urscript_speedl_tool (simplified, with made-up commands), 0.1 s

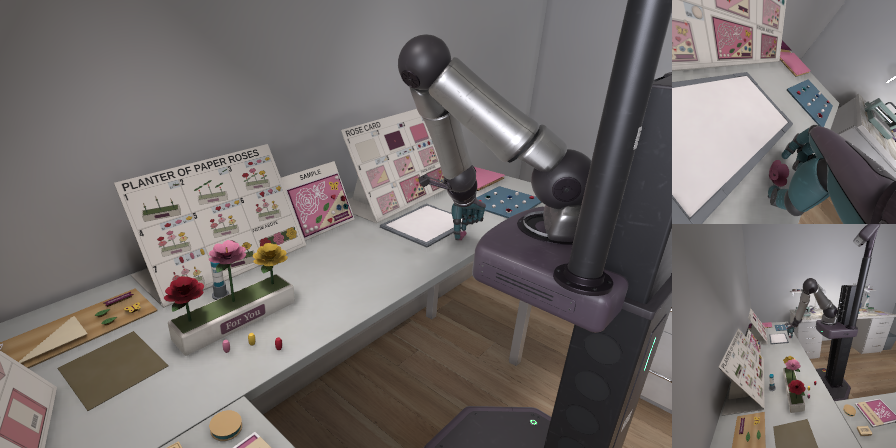R 343 620 1209, 1 100 1, 51 -2 86, 27, tips 15 18 124, 15 76 125, 7 43 74, -9 40 66, -21 39 59. Base. Camera 645, -1 44 90, 100 2 0

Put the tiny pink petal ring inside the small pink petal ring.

speedl(in_tool([0.000, 0.000, 0.000, 0.00, 0.00, 0.00]), a=5)
rq_move(202)
set_thumb([0.000, 0.000, 0.000])
set_index([0.000, 0.000, 0.000])
set_middle([0.000, 0.000, 0.000])
set_ring([0.000, 0.000, 0.000])
set_little([0.000, 0.000, 0.000])
set_base([0.000, 0.000, 0.00])
